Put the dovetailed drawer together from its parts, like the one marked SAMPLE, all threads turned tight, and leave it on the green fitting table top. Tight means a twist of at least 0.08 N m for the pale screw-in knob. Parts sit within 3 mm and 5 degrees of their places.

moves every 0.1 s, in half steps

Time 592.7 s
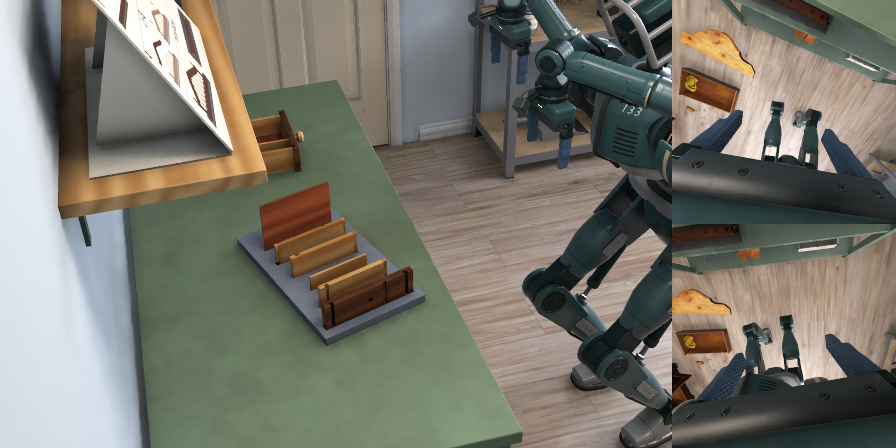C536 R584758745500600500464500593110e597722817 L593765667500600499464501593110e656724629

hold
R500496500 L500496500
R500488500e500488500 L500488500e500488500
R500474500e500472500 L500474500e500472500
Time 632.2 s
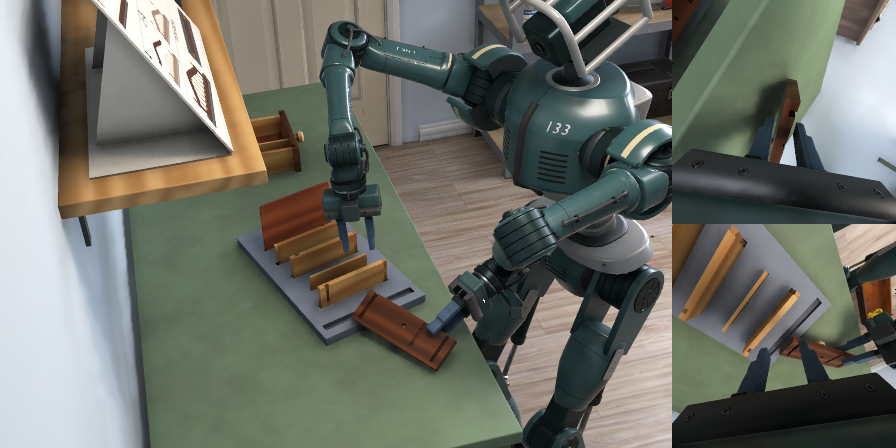C536 R494789622509599490599490494040e489714701 L526814585425543450477412459028e563738559

L474516481e498492504
L475516482e498496504
L485510490e498496504
hold
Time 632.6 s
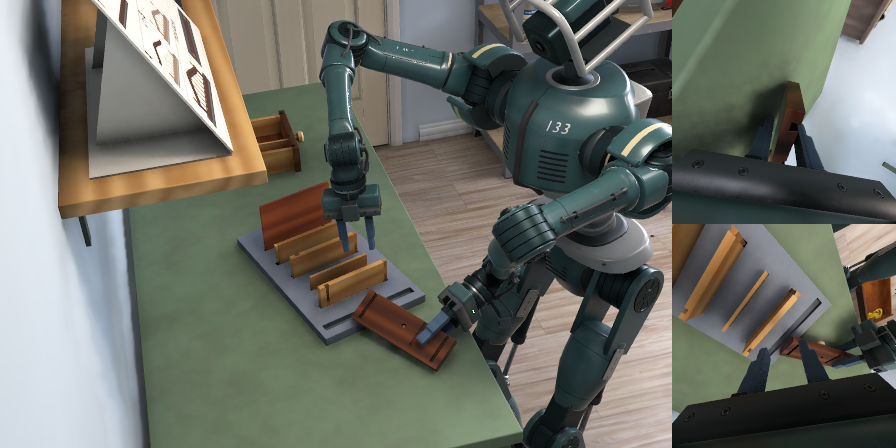C536 R493789622509599490599490494040e489714700 L520818581425543450477412459028e562737560

L500500500
hold
L500500500500500500472
hold
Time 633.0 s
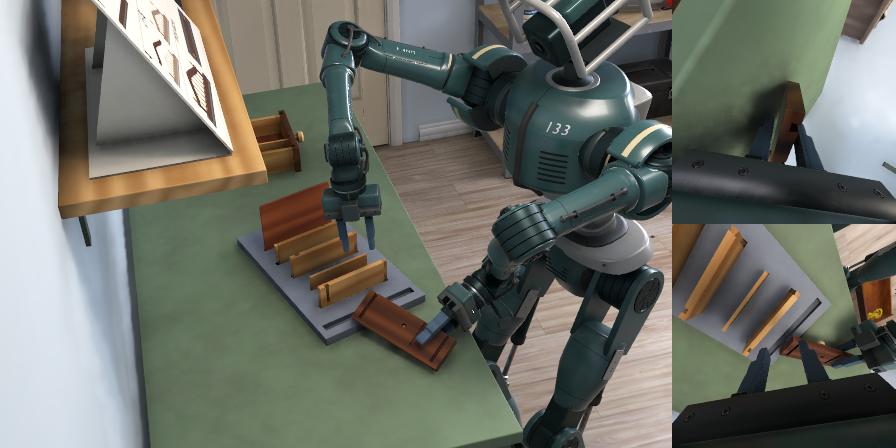C536 R494788622509599490599490494040e490714701 L520818581425543450476412459028e562737560

L500500500
hold
L501496497
L503478489
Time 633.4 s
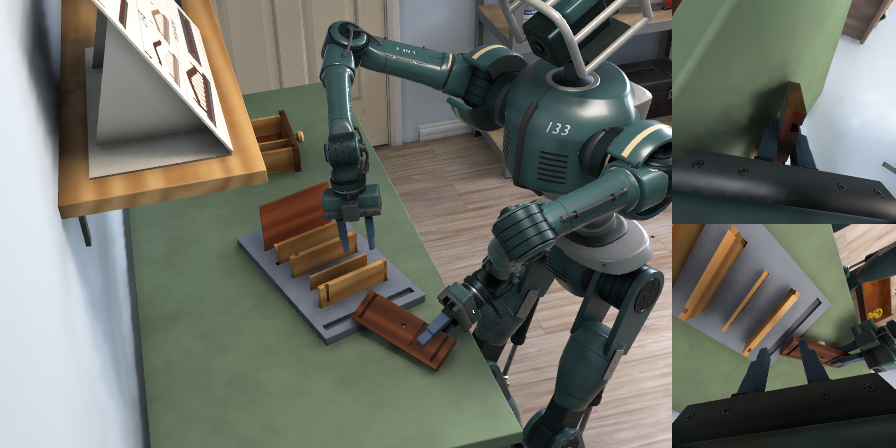C536 R494788622509599490599490494040e490714701 L520818581425543450477412459016e562737560

L505456478
L506442471
R500500500500496500500 L506440468501502497500
R498502501499478503500 L501448467494510483500
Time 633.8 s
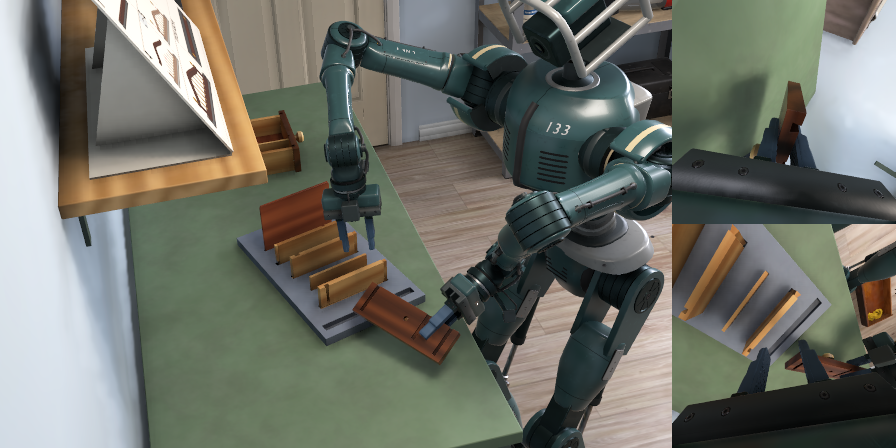C536 R493789622509599490599490495040e489715701 L522807576425544451475412459016e568726554

R497504502499456505500 L495462468486520466500e548416478
R496506505499430510500 L488482472481532446500e558434469
R496508505497412511500 L484498477478542434500e549438484
R496508505497406511500 L483506480478548434500e527428517
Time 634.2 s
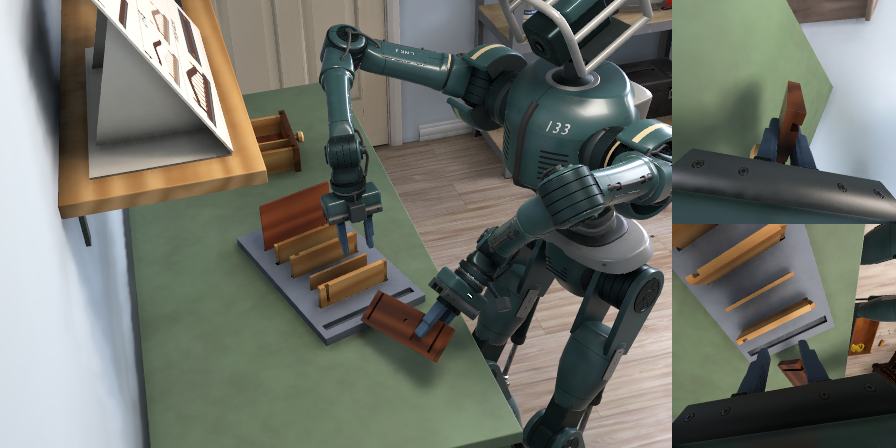C536 R493789623508599492595495532040e489716700 L520803570433561457444421475016e578711550

R494506506499410510500 L483506484481548439500e505426544
R494506506499414510500 L485504483486548446500e504446537
R495508503500422507500 L491506485489546448500e508472516
R497506502500428504500 L494512483490548450500e501490509
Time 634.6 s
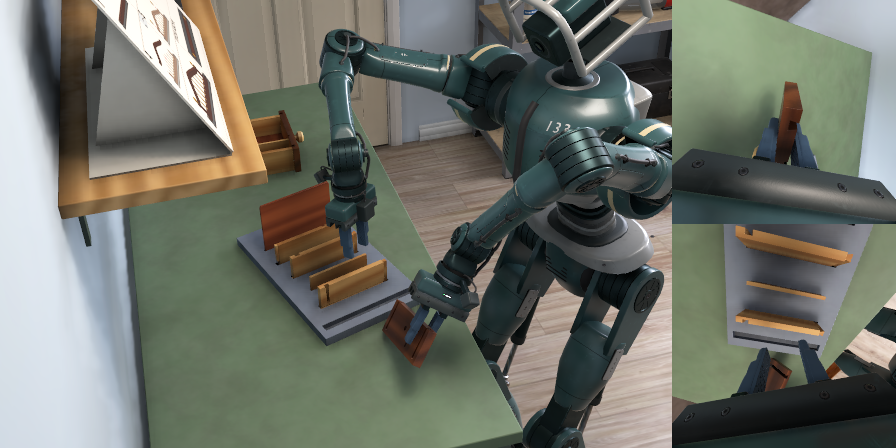C536 R492791624504600495552502585040e488719700 L516803566452582470412453510017e581699555

R497506502500430504500 L493512485490548452500e493502504
R495506503501432506500 L493510485492548456500e499524482
R495506503501432506500 L494510487494548459500e506550459
R497504502502434503500 L493506485500548462500e510568447
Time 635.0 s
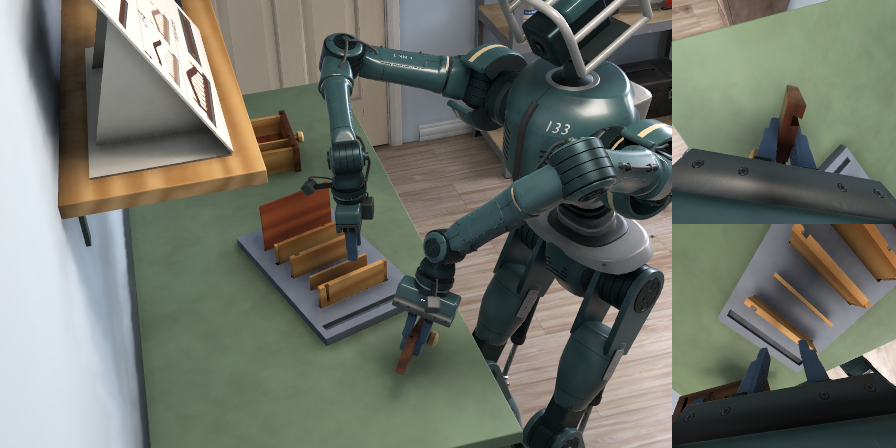C536 R491792624502600498505502600040e488721699 L514804563471594480411481541016e582704551

R498506504502430503500 L492502484504554460500e507586446
R496510505502426503500 L490502483509562457500e499598456
R496520505502434503500 L488504479513570457500e484598477
R497536502502456503500 L486502478521576457500e465578505
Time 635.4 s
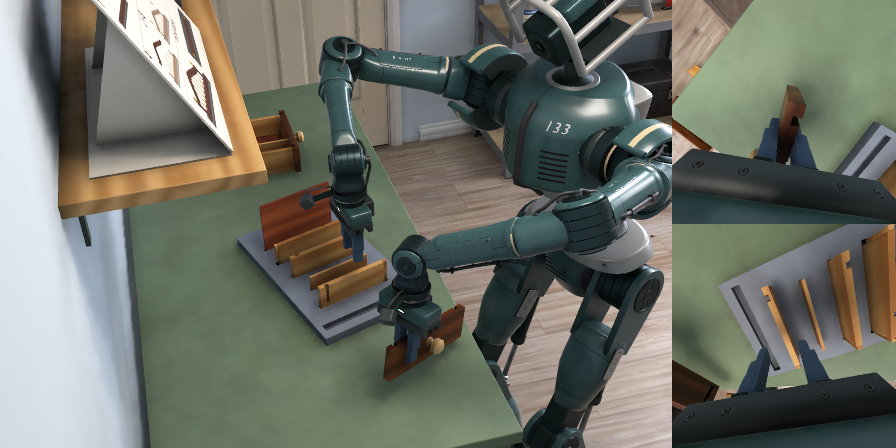C536 R490794625500600499461501592040e487722699 L512804561492599492429500570016e581723542

R498540501501480502500 L489508478523570460500
R500524500 L491524485521556469500
R500506500 L494542490512536481500
R500500500500500500500 L499548494504518491500
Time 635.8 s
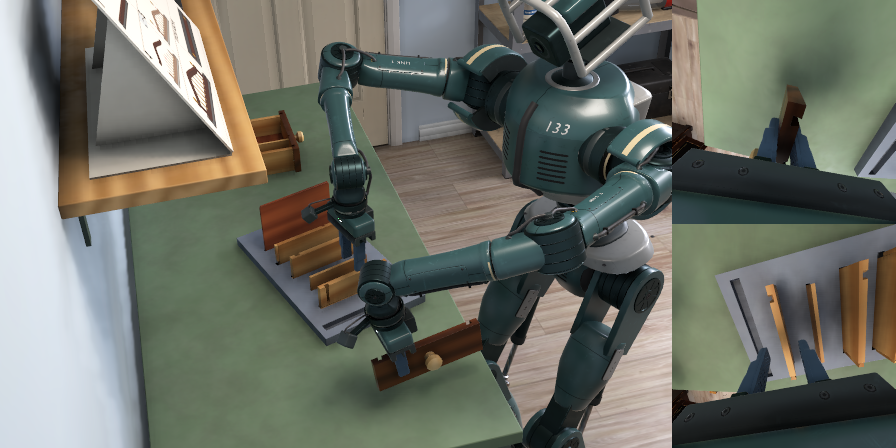C536 R490800625499600500448500586040e487725698 L510809557518598505469501595016e572735548

L501542497501506497500
L500522500
L499506498
hold
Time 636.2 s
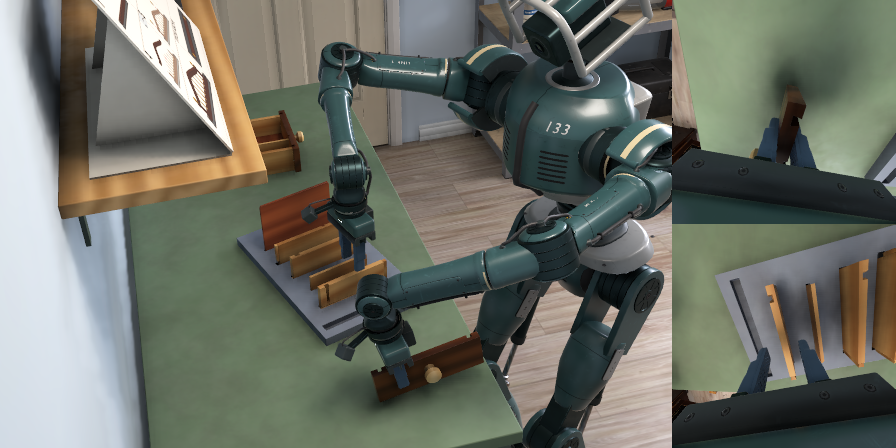C536 R490800625499600500448500586040e487725698 L510815557519598505471501596016e571738549

hold
R500520500 L497504499498500508500
R500542500499500498500 L494508501494500518500
R501560502 L493508500495500522500
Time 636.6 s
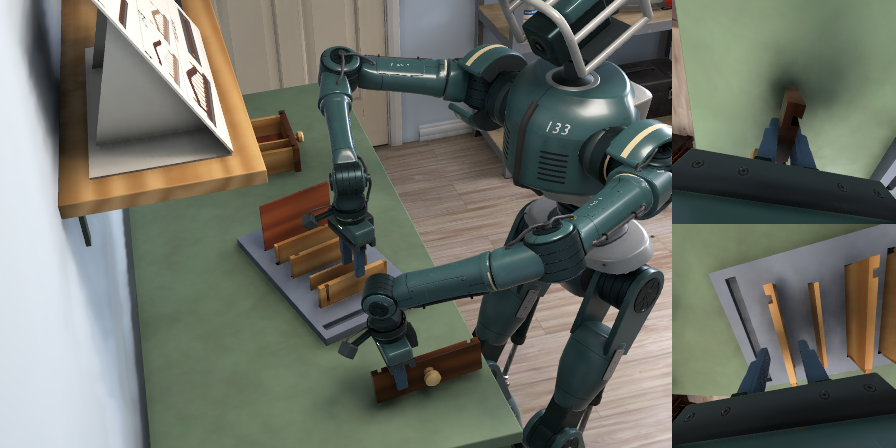C536 R490805625500600500448500586040e486727697 L509816557511599503471501596016e573738547

R500562500 L494506501497500518500
R500554500 L498508501499500510500
R500540500 L501508502
R500520500
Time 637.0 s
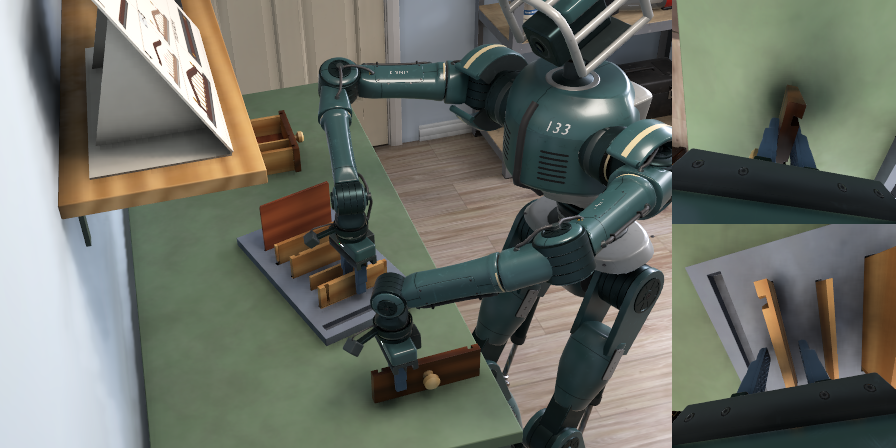C536 R490815625500600500448500586040e486733695 L508817557504600502471500596016e576737544

hold
hold
hold
R498500501500498500460
hold
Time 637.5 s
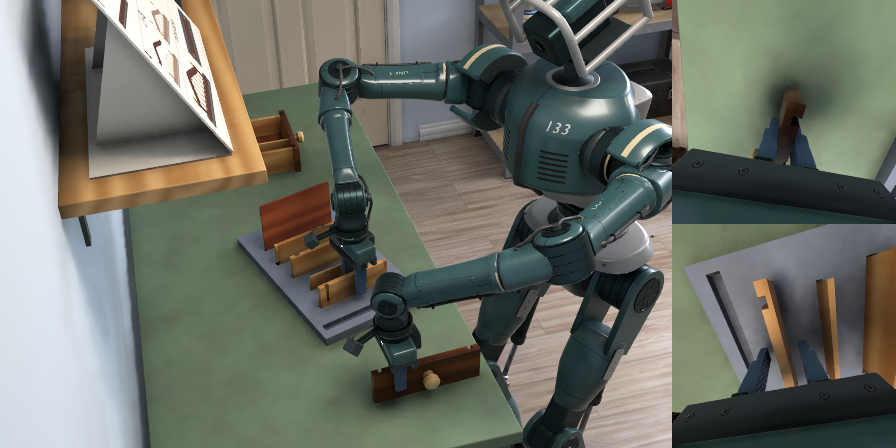C536 R490816625500600500448500585035e485733695 L508817557504600501471500596016e576737544

R500500500500500500500
hold
hold
hold
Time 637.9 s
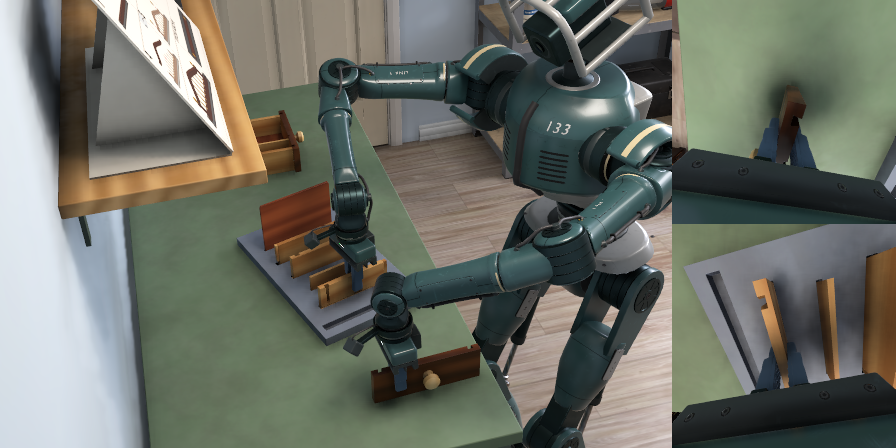C536 R490816625500600500448500585011e485733695 L508817557504600501471500596016e576737544

hold
hold
R500486500 L500504500
R500460500e502474508
R499434498e505460511
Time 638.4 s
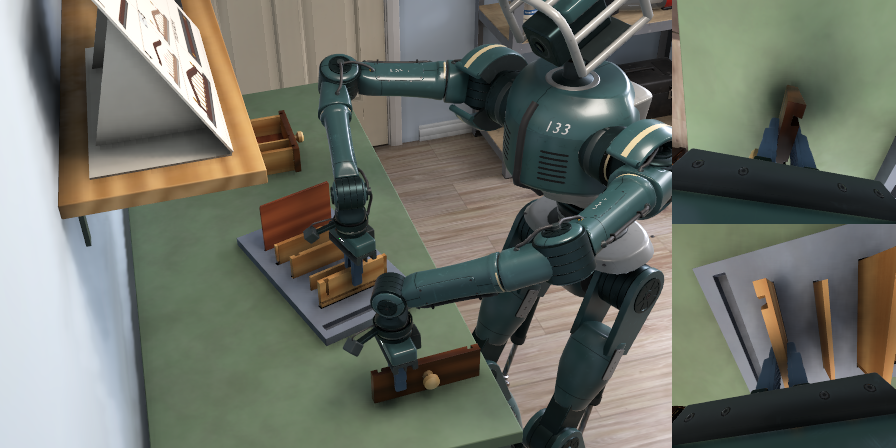C536 R490810625500600499448501585010e486731696 L508817557504600501471500596016e576737544

R499418498
R506416494500508500500
R519420486500524500500
R540442473502548499500
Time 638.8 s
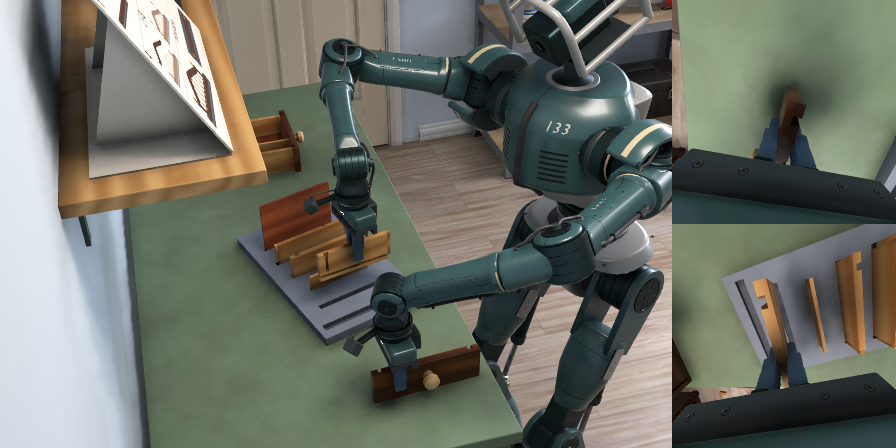C536 R493793623500600499458501591010e487723698 L508817557504600501471500596016e576737544

R562476460502572499500
R575502450500588500500e511478437
R580510447498594501500e516476430
R578510448498594501500
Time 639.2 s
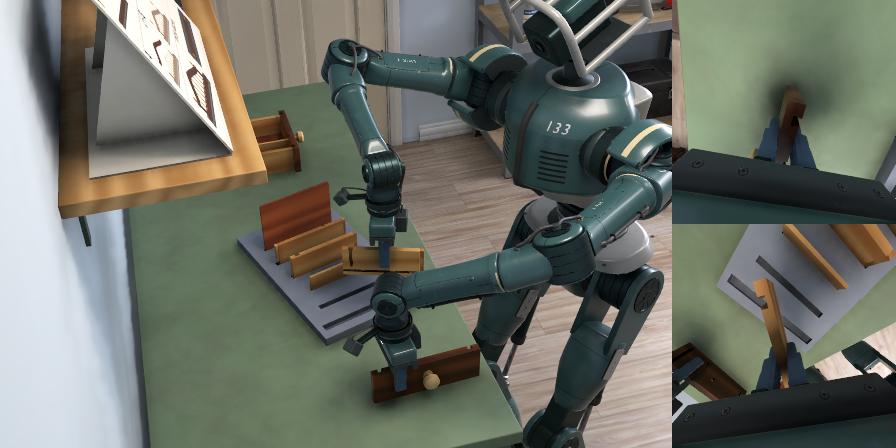C536 R508793613499600500519500598010e489718686 L508817557504600501471500596016e576737544

R578512450500596500500
R579512449499596498500
R578510448499596498500e533484424
R575510447498590501500
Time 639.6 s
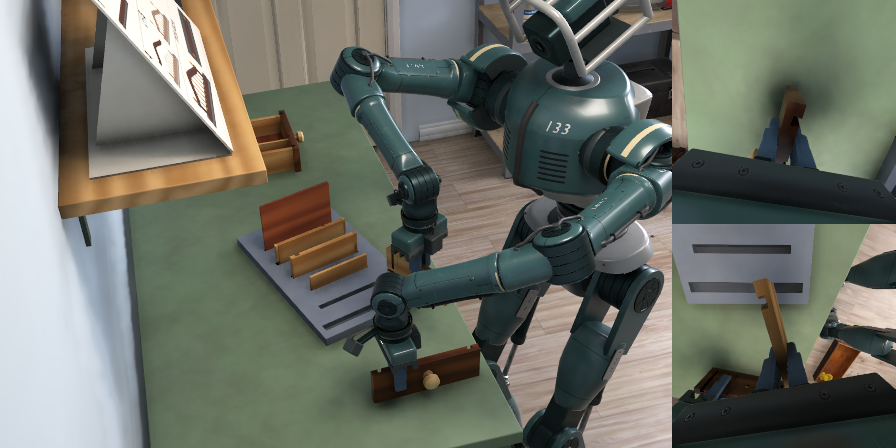C536 R525796603500600500577500564010e495715670 L508817557504600501471500596016e576737544

R569510444498582501500
R557508444500562500500
R540502443499538498500
R525500445500516500500
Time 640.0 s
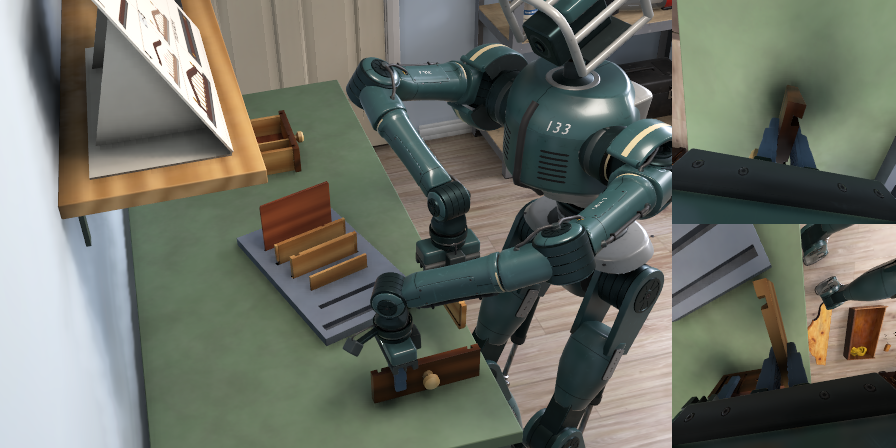C536 R536797591500600500595500531010e503714655 L508817557504600501471500596016e576737544

R516500450
R510502463
R505500481
R500500496
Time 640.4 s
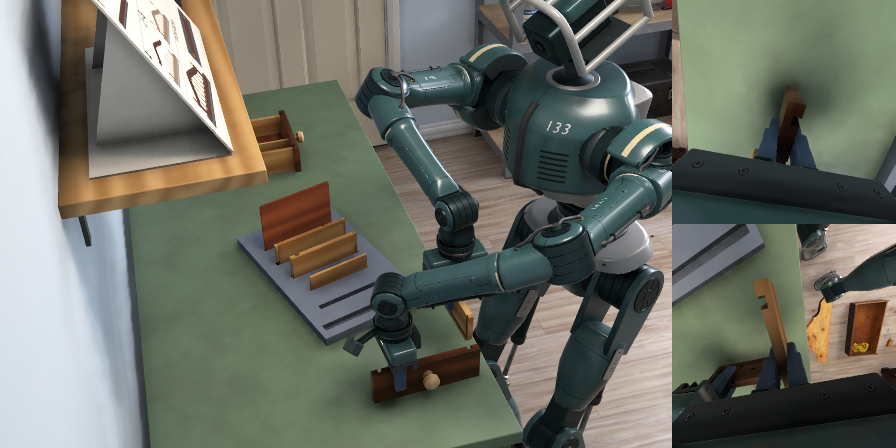C536 R538797585500600500595500530010e507717649 L508817557504600501471500596016e576737544

hold
hold
R500500500
R500502500
R501510502498502501500
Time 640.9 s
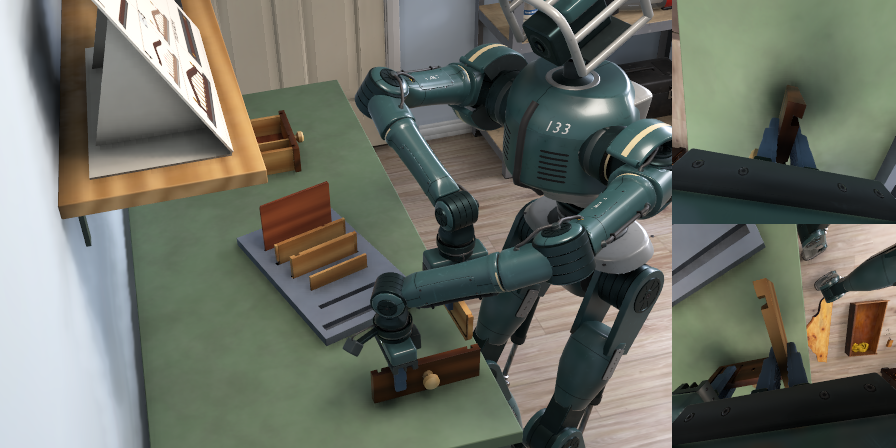C536 R538797585499600500595501530010e507717649 L508817557504600501471500596016e576737544

R502518503
R501520502
R500518500
R500514496
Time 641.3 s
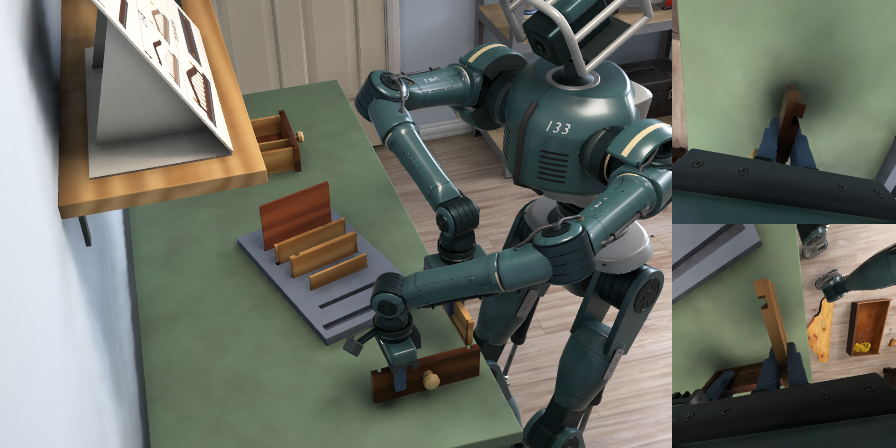C536 R538801586499600500596501530010e507718649 L508817557504600501471500596016e576737544

R500512496
R500514496
R499514498
R500510500
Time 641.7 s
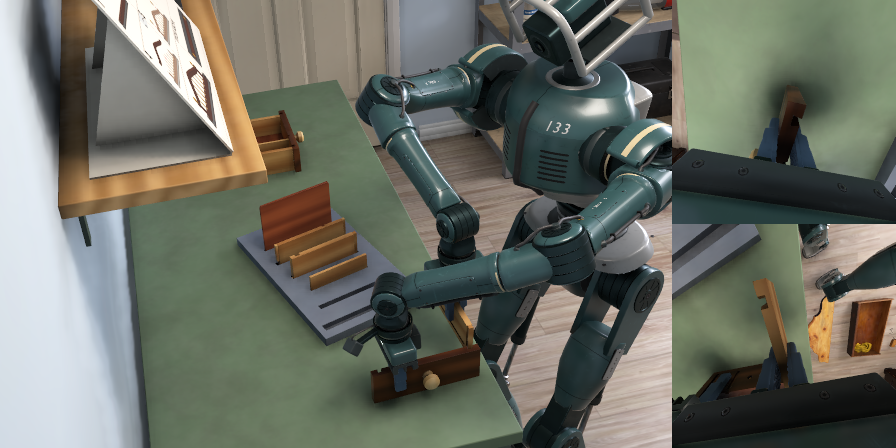C536 R538804585499600500596501530010e507720648 L508817557504600501471500596016e576737544

hold
hold
hold
R499518498
R499538498
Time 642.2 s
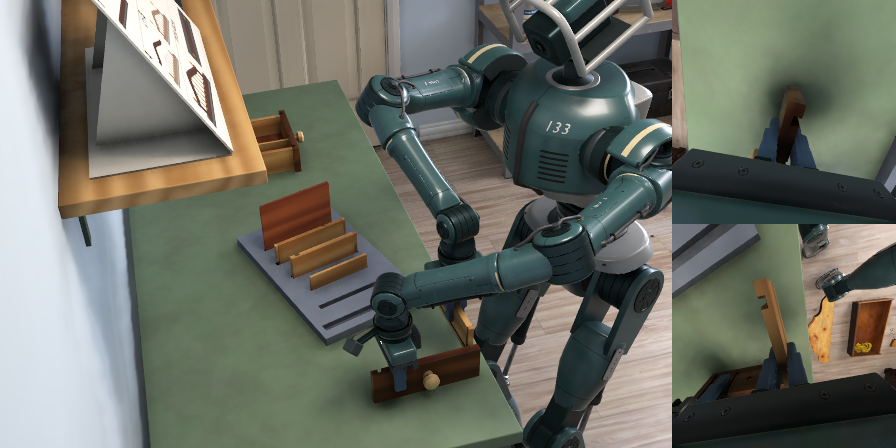C536 R538804585499600499596501530010e507721647 L508817557504600501471500596016e576737544

R500548500
R500548500
R499542498500502500500
R499536498
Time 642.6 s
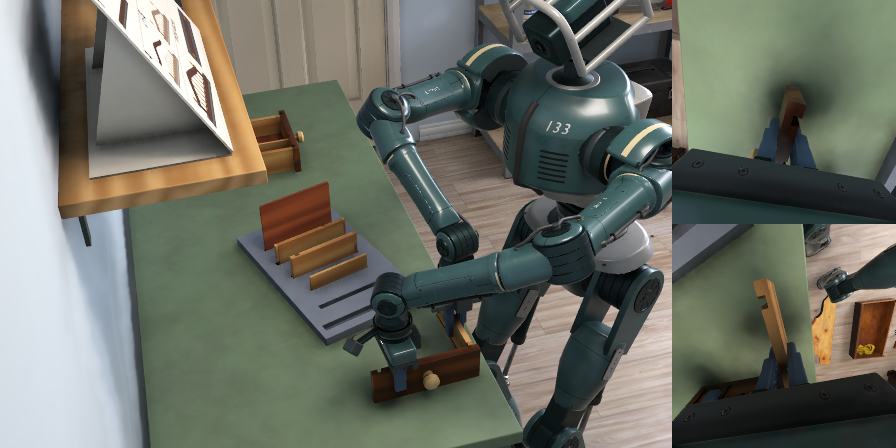C536 R538814585499600500596501529010e508726645 L508817557504600501471500596016e576737544

R499526498e506508491
R500520500e504504495
hold
hold
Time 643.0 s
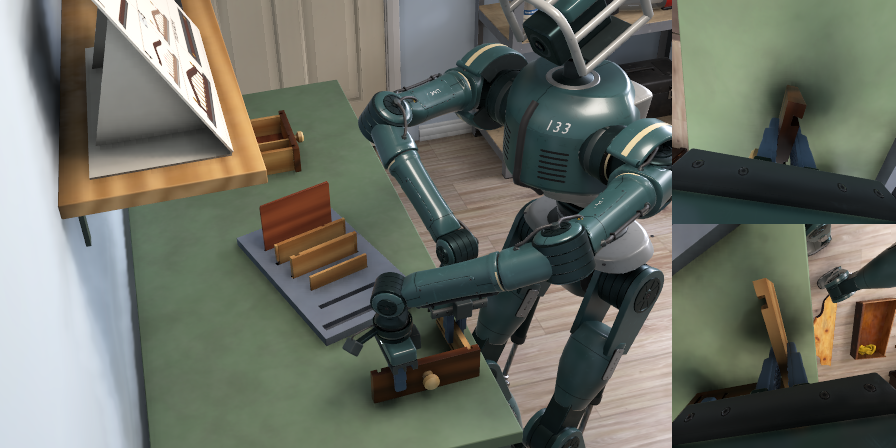C536 R538818585499600500596501529010e508727644 L508817557504600501471500596016e575737545

hold
L499500498502500499500
hold
hold
R500512500
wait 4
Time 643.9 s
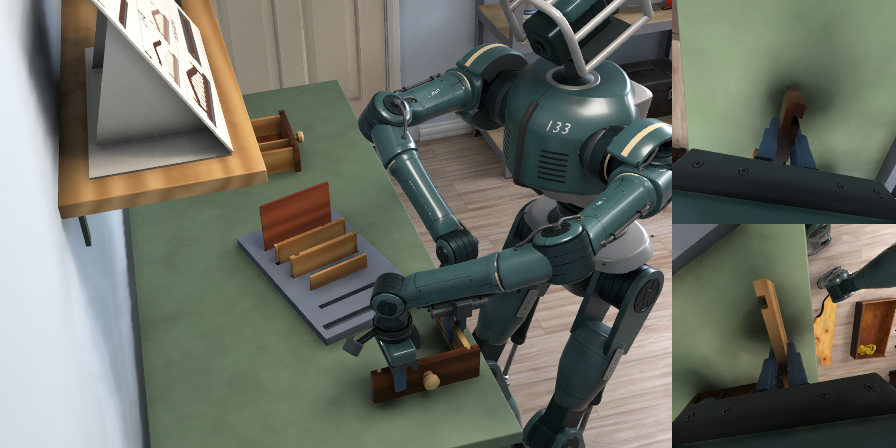C536 R538818585499600500596501529010e508727644 L508817556504600502472500596016e576737545

R500508500500500500526 L499502498500500500520
R500506500
R499500498 L500500500
R500488500
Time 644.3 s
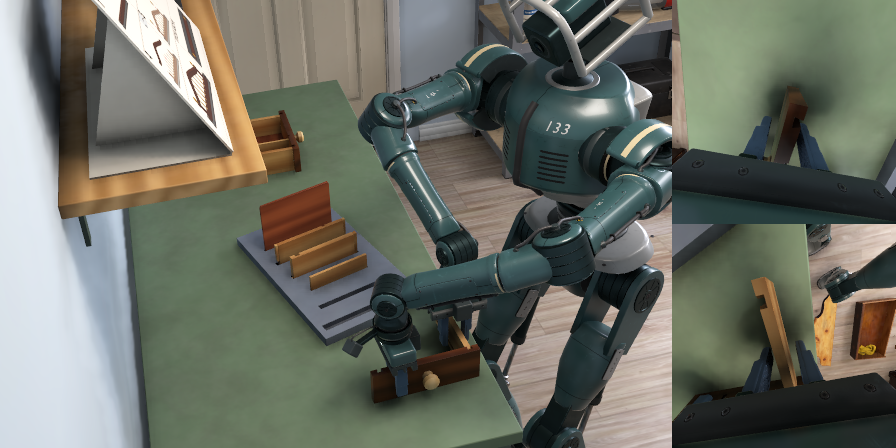C536 R538819585499600500596501529032e508728644 L508818556504600501472500596036e576737544

R500472500
R498454501500498500500
R492434510500492500500
R482424520500484500500 L500498500
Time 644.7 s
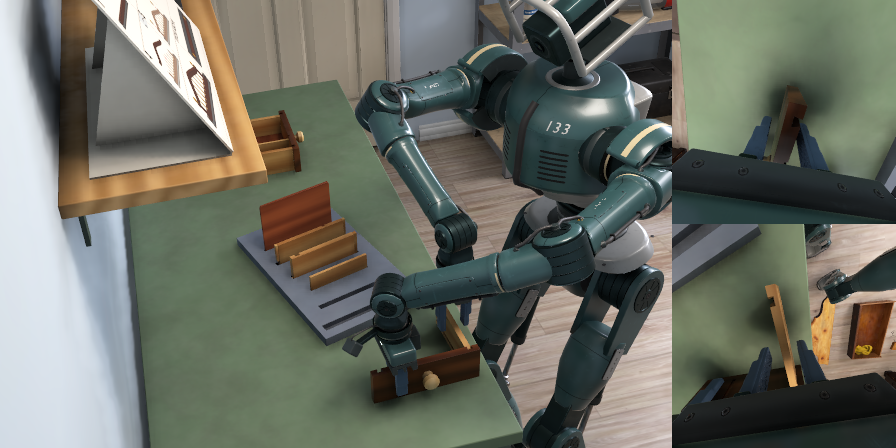C536 R537807586499600499595501532036e507723647 L508817556504600502472500596036e576737545

R456438548500464500500 L501480502
R433458574502444499500 L504460502
R420470588502432499500 L512448504
R417474590502430499500 L523450507498500501500
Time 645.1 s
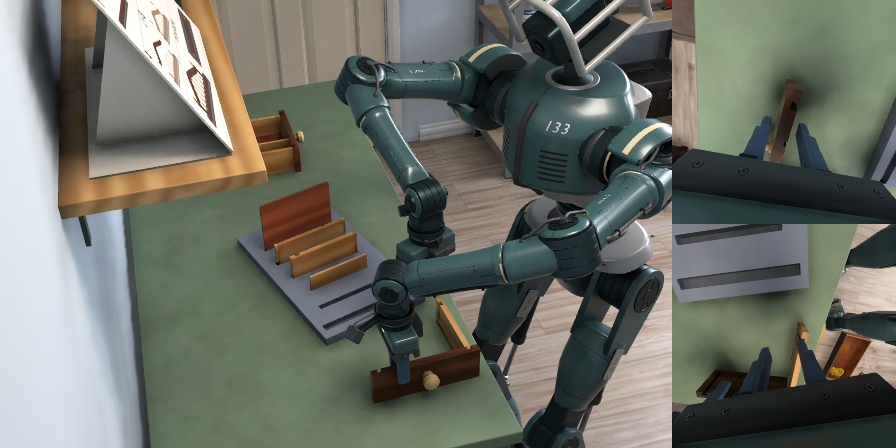C536 R523798601500600499574501567036e497717663 L510809557504600501472500596036e577733543

R417478590502430499500e457492610 L540470511
R416480593503428501500e467494611 L553490514498500504500
R420484591501428502500e476500611 L560502517
R418486592500428500500 L561502519498500504500
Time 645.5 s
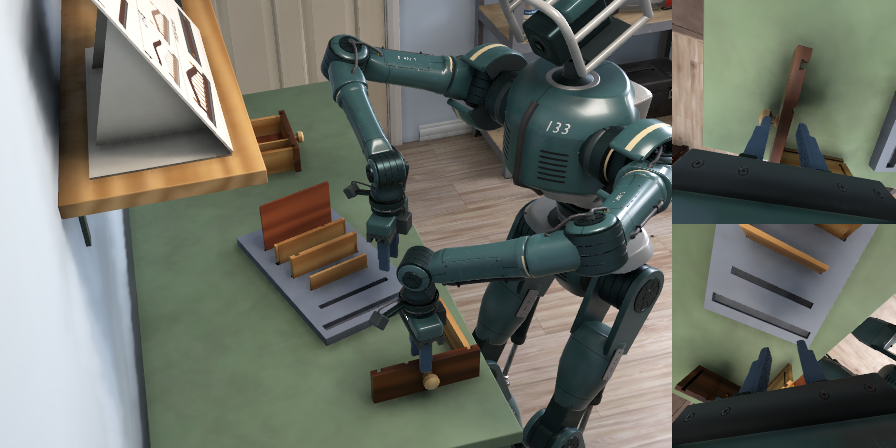C536 R506794620499600499532501595036e490716687 L521807560501600500472501596036e586727538

R415488591502428499500 L555502518499500503500
R416492593503426501500 L546502514499500503500
R417494590503426501500 L526502508
R417498590502428499500e511518592
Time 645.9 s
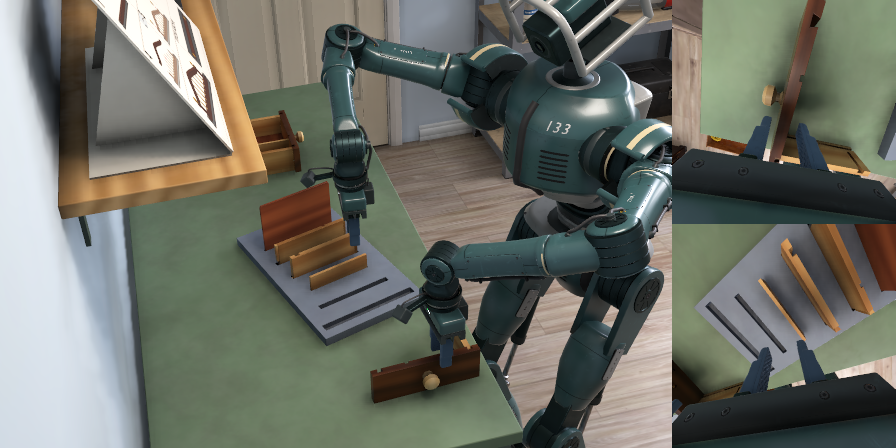C536 R488792639500600499481500598036e489720710 L529807563499600499471501596036e593726534

R423510585502434499500e514518581
R434520573500442500500e513522564 L499500498500500500500
R458534547501462502500
R482542520501482502500 L500500500
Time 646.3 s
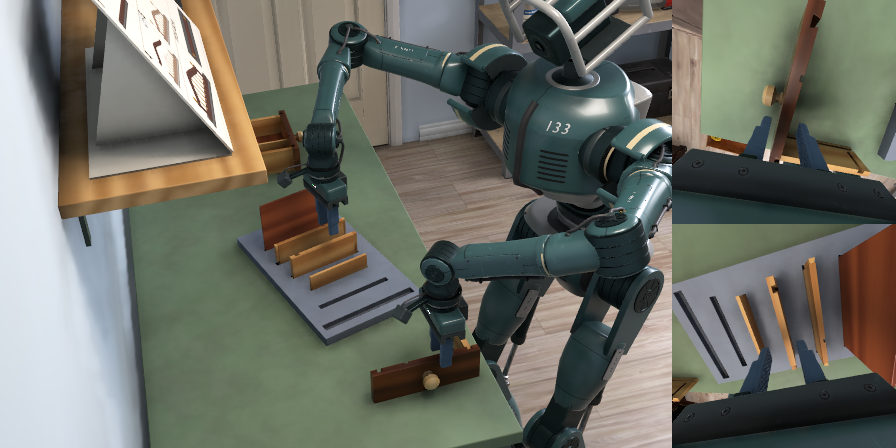C536 R477798652500600499449500586036e491725724 L528807563499600499471501596036e593726534

R495530503
hold
hold
hold
hold
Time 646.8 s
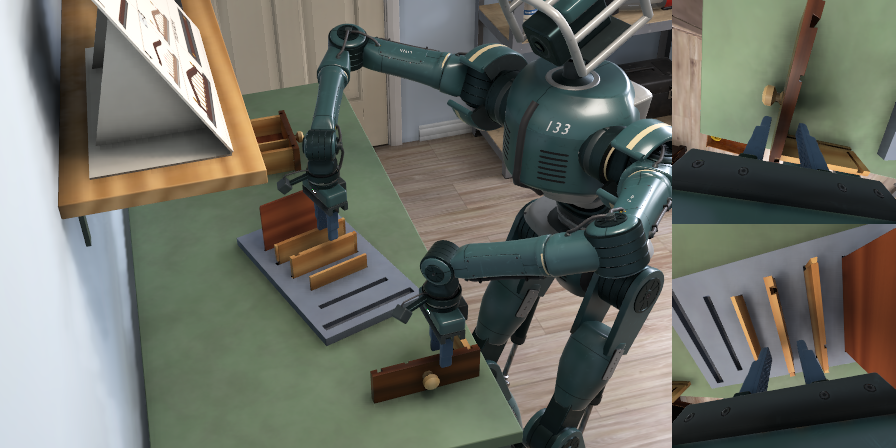C536 R476800652500600500448500585036e491726724 L528807563499600499471501596036e593726534

R500520500 L499516498
R499542498 L499534498e494508501
R497558499 L502544499
R497560499 L502542499
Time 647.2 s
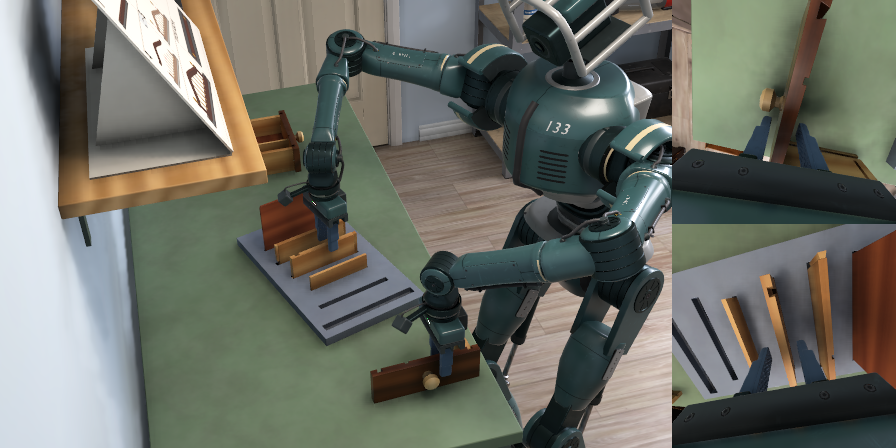C536 R476807652500600500448500585036e490729722 L528813562500600499472501596036e592728535

R500552500 L500538500
R500538500 L499534498
R500520500500500500500 L500520500
hold
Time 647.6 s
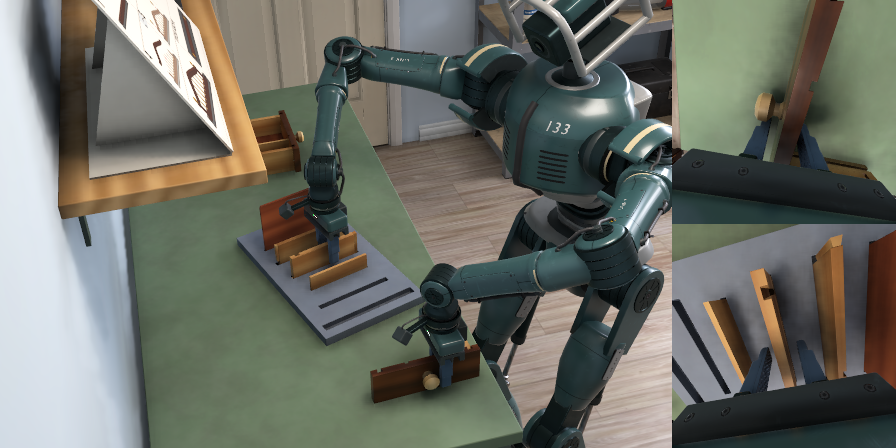C536 R476816652500600500448500585036e489732721 L528819562500600499471501596036e590731535

hold
hold
R500500500500500500464 L499500498500500500464
hold
hold
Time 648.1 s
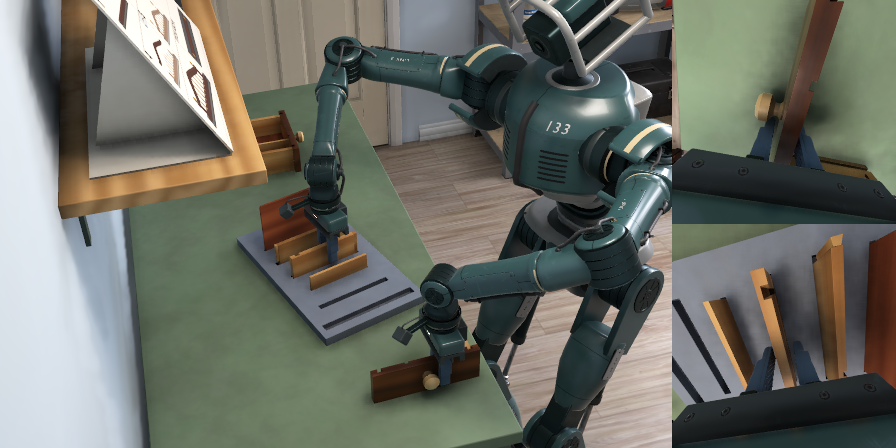C536 R476816652500600500448500585022e489732721 L528819562499600499471501596022e590731535

hold
hold
hold
R500496500
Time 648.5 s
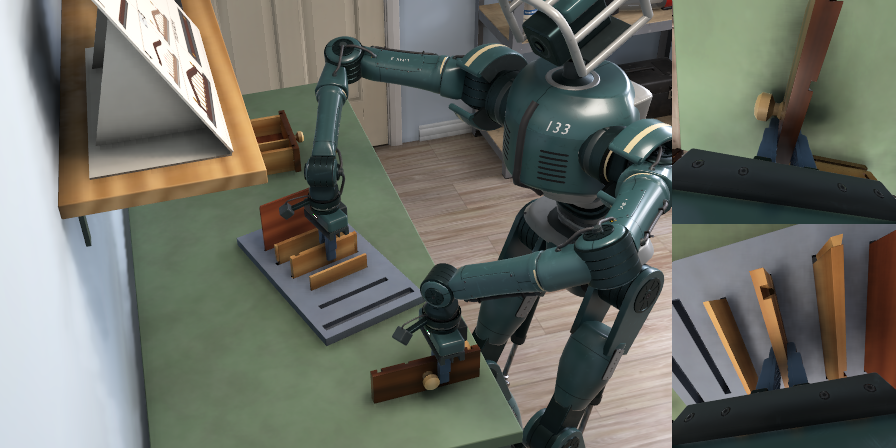C536 R476816652500600500448500585010e489732721 L528819562499600499471501596016e590731535

R500472500
R500444500e506472510
R500420500
R501410495500504500500
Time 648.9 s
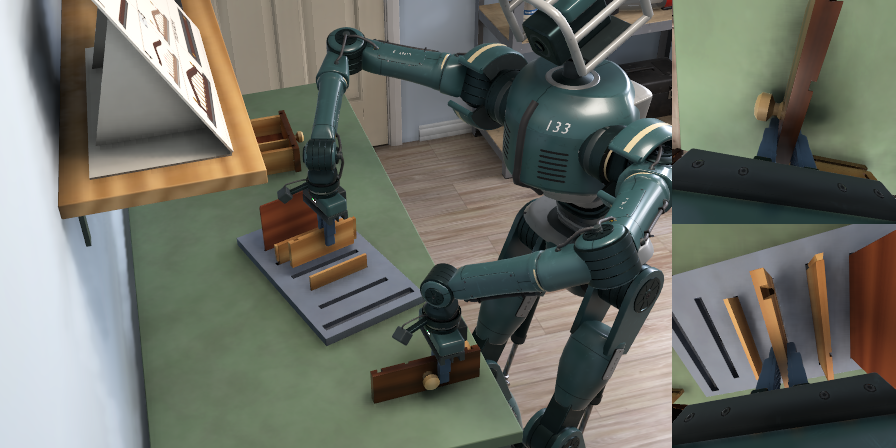C536 R476803652500600500448500585010e490728723 L528819562499600499471501596016e590731535

R507416473500520500500
R513432448502540499500
R520464413502564499500e486470419
R526494388500584500500e485476390
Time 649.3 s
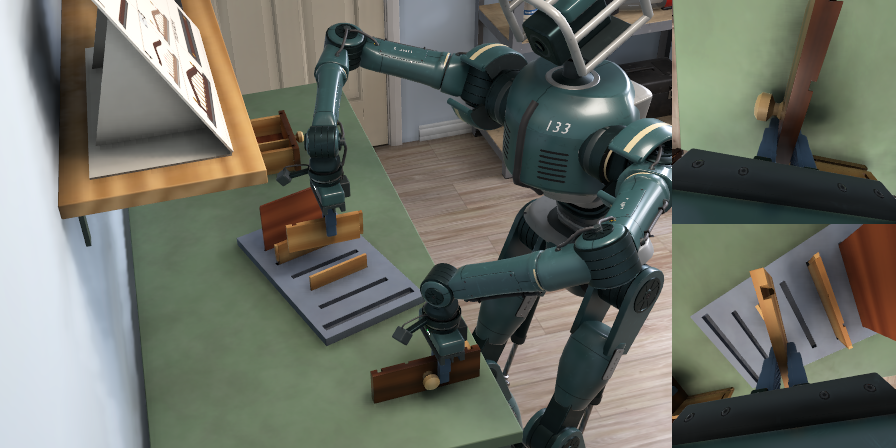C536 R479792638500600500480500598010e489721714 L528819562499600499471501596016e590731535

R528512377500592500500e491484377
R529512375498596501500
R529512375499596503500
R529512375499596503500
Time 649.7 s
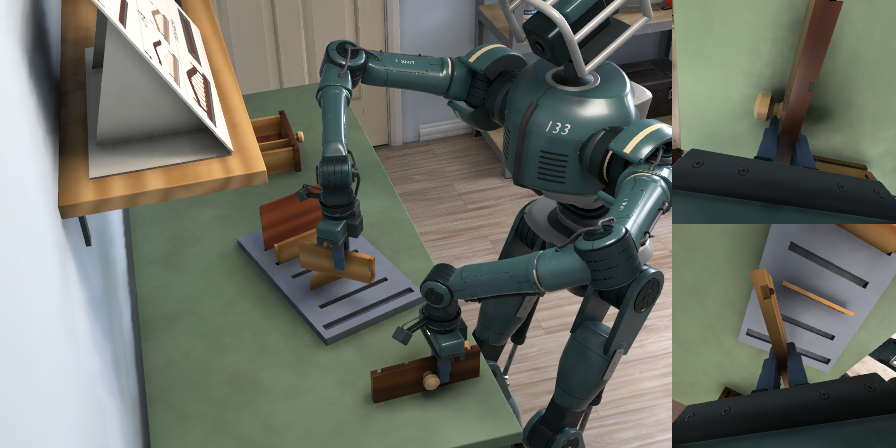C536 R485794612500600501547499588010e489719688 L528819562500600499471501596016e590731535

R531514374498596501500
R528512377498594501500
R526510386498584501500
R525508398498566501500
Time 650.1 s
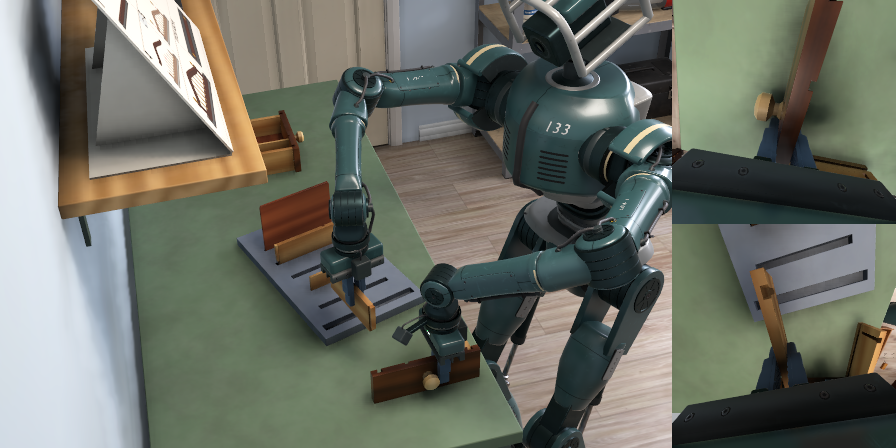C536 R491796591500600501587499549010e496723663 L528819562499600499471501596016e590731535

R522506414498544501500
R517504429499524503500
R514502442
R513500452500502500500
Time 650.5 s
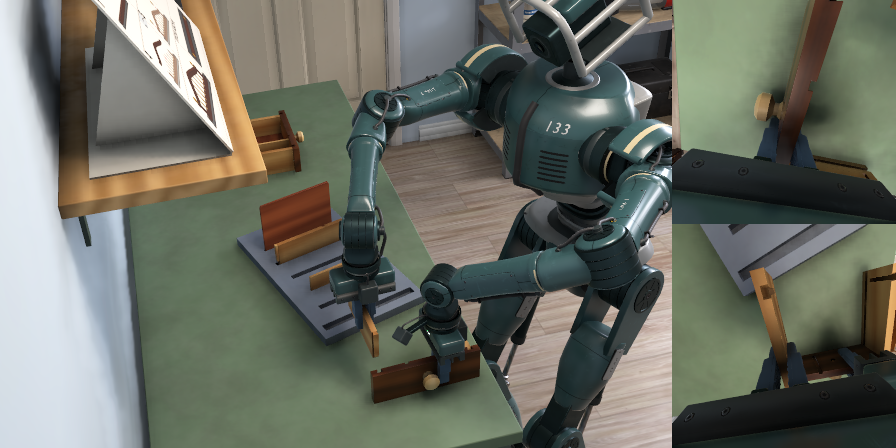C536 R495797575500600501596500529010e505728648 L528819562499600499471501596016e590731535

R508500471
R501500490
hold
hold
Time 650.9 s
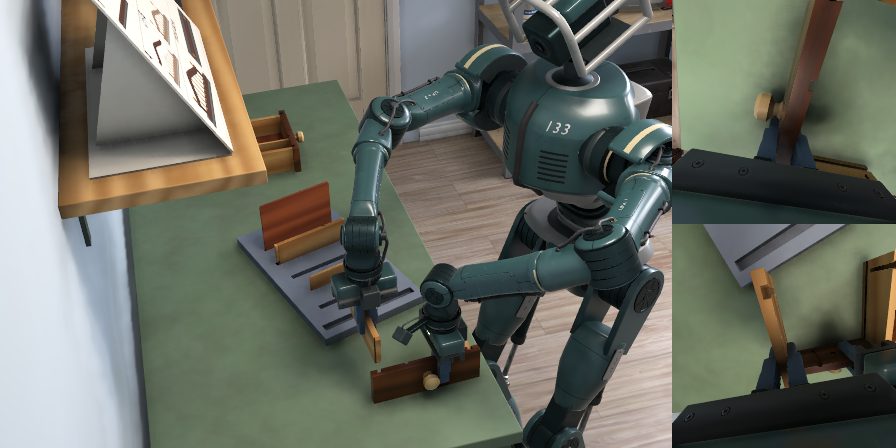C536 R496797571500600501596500529010e508730644 L528819562500600499471501596016e590731535

R502506499498500501500
R503512498
R502516499
R501516497
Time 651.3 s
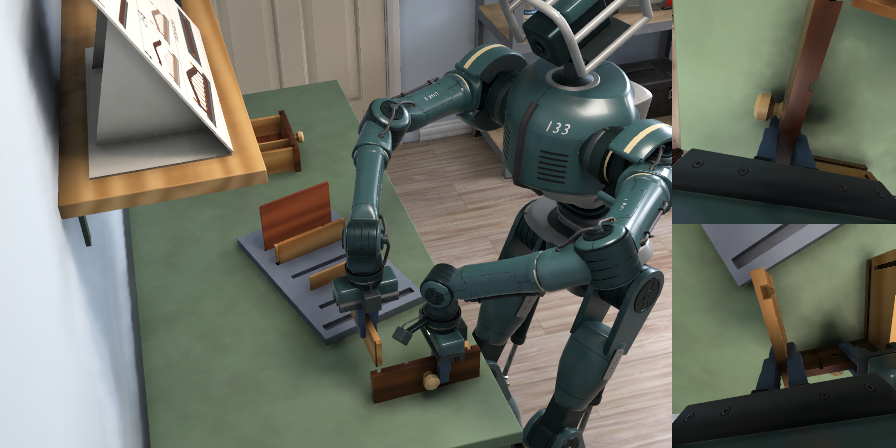C536 R496800571500600500596500529010e508731644 L528819562499600499471501596016e590731535

R501514497
R502512496
R501512497
R499514498
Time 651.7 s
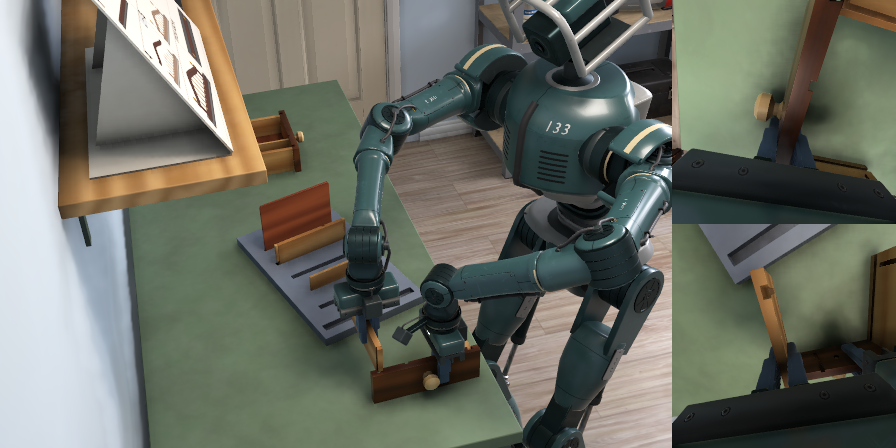C536 R497802570500600500596500529010e509733643 L528819562499600499471501596016e590731535

R498510501
hold
hold
hold
R500518500
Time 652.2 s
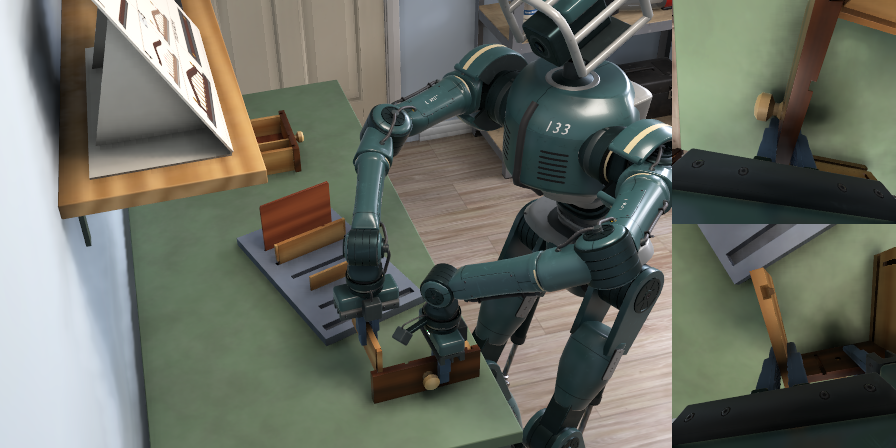C536 R497804570500600500596500529010e508733643 L528819562500600499471501596016e590731535

R500536500
R500548500e506522494
R500548500
R500542500
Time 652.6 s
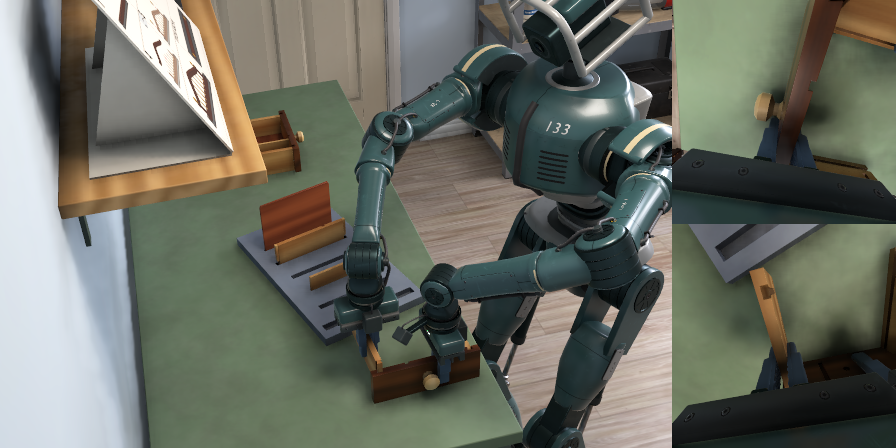C536 R496812570500600500596500529010e509738642 L528819562500600499471501596016e590731535

R500534500
R500526500
R500520500
R500510500
